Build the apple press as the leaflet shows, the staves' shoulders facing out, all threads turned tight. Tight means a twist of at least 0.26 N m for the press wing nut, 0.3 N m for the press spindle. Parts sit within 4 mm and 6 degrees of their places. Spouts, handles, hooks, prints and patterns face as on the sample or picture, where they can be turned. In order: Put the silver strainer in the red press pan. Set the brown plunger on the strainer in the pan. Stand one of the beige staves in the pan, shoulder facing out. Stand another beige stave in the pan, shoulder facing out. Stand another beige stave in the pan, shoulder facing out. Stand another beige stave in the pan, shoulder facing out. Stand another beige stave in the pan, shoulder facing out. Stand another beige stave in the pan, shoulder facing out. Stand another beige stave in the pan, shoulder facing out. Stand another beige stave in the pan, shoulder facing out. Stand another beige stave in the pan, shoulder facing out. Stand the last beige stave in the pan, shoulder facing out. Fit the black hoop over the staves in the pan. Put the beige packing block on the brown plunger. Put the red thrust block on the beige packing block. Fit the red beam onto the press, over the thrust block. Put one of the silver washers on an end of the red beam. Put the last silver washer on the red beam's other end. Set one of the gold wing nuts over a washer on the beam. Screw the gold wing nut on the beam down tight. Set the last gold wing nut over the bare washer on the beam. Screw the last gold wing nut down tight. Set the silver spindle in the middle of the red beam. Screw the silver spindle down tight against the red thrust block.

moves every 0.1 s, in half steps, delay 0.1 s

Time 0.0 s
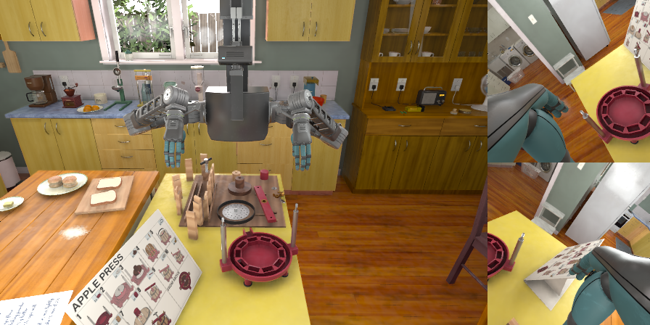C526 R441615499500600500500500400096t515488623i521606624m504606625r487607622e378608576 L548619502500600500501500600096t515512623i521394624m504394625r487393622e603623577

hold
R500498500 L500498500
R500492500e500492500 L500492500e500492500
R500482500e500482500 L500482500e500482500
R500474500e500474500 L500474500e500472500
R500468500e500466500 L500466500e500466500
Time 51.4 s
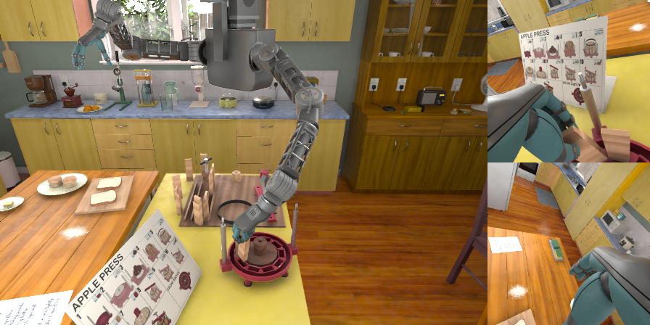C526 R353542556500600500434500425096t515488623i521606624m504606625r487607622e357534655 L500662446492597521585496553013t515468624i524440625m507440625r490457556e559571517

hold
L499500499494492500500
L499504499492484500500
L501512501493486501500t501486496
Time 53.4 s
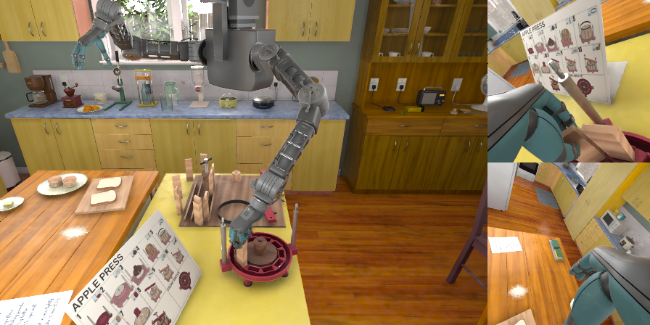C526 R353542556500600500434500425096t515488623i521606624m504606625r487607622e357534655 L497670449499600502580500560013t515468624i524440625m507441625r490457556e563567518

hold
Lt501489497i499504499m499506497
Lt500496499i500501499m500502499
Lt500501500i500499500m500499500
Lt500503500i500497500m500497500
Lt500504500i500496500m500496500
hold
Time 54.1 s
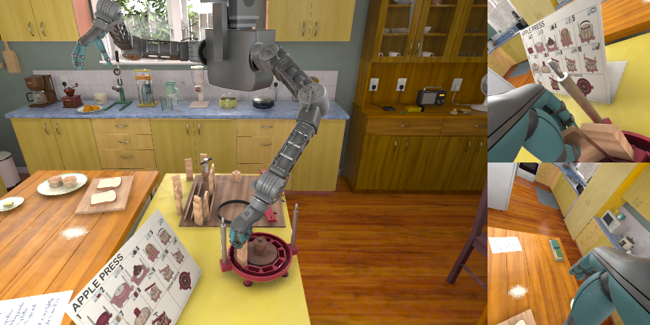C526 R353542556500600500434500425096t515488623i521606624m504606625r487607622e357534655 L498670450499600502580499560017t515470624i524439625m507439625r490457556e563568518

Lt500501500i500498500m500497500r500501503
Li500498500r500503506
L499498499r500503507
L500492500r500501506
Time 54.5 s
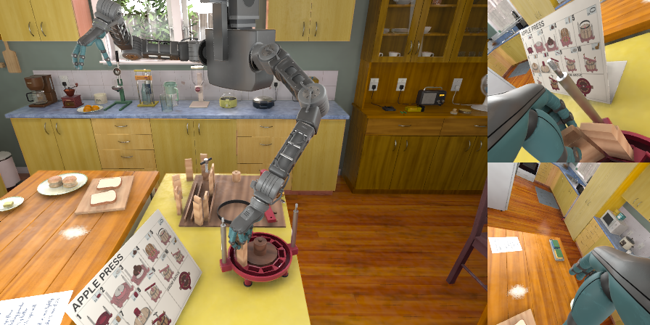C526 R353542556500600500434500425096t515488623i521606624m504606625r487607622e357534655 L497671450499600502580499560023t515473624i524435625m507435625r490458559e563568518

L500480500r500500504
L501464499
L500450500t500504500i500496500m500496500r500500502
L501438501
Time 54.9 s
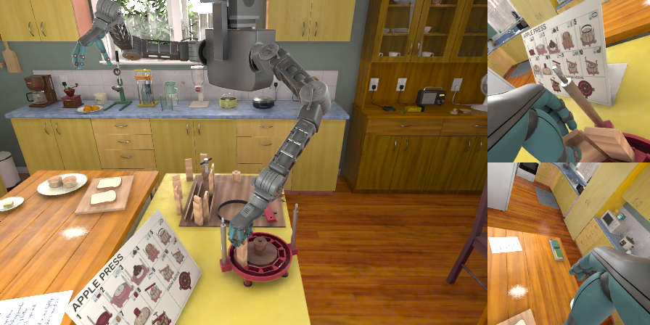C526 R353542556500600500434500425096t515488623i521606624m504606625r487607622e357534655 L497666450499600502580499560023t515473624i524434625m507434625r490459565e565565518

L503430506501502499500
L505428517
L509436536500504500500
L517458564500508500500
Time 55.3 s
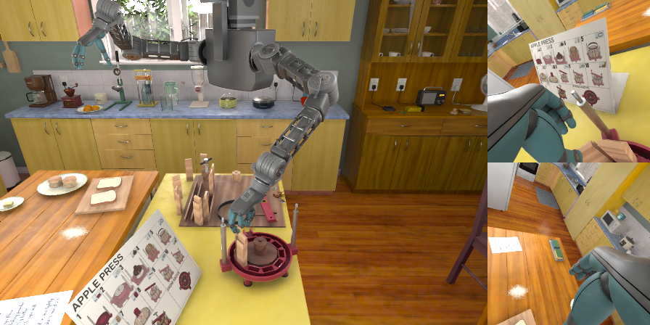C526 R353542556500600500434500425096t515488623i521606624m504606625r487607622e357534655 L498652451500600502580499560031t515476624i524430625m507431625r490459566e572556519

L520478589501512501500
L518498611501514501500
L511508620500514500500
L501514624500516500500
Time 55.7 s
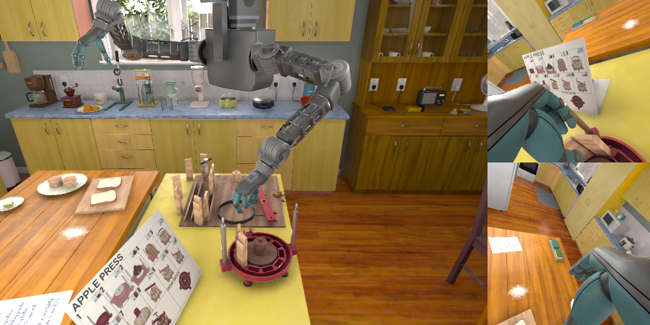C526 R353542556500600500434500425096t515488623i521606624m504606625r487607622e357534655 L502646469500600501585500553031t515476624i524430625m507431625r490459566e583548526

L492516622501516499500
L480514620501518499500
L470514621501518501500
L463516620501516501500
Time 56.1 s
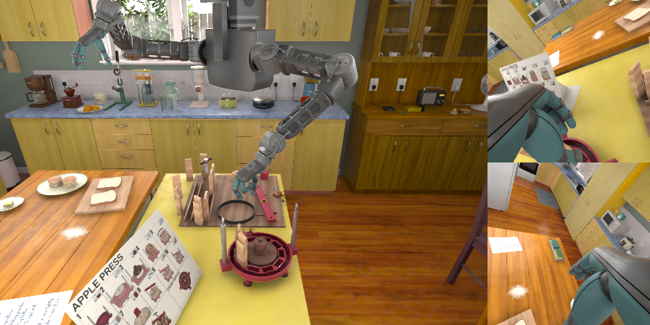C526 R353542556500600500434500425096t515488623i521606624m504606625r487607622e357534655 L501649495501600501590499543031t515476624i524430625m507431625r490459566e588544530

L456516615500516500500
L449516611500518500500
L446514608500518500500
L442514607500516500500e462546475
